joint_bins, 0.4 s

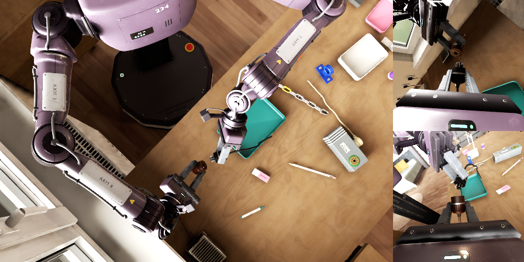R joints 95 25 -116 62 -43 77 -126, 533 -37 200, -47 76 -45, 87 32 -37, 31. L joints 73 51 -73 120 -54 -24 -146, 524 43 218, 53 -47 -70, -72 18 -67, 31. Torso joints 713. Base. Camera 570 -60 1338, -12 6 -99, 39 92 0

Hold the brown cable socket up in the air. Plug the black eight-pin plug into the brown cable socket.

127 117 119 113 128 154 134 0 143 110 118 138 111 83 115 2 128 128 128 128
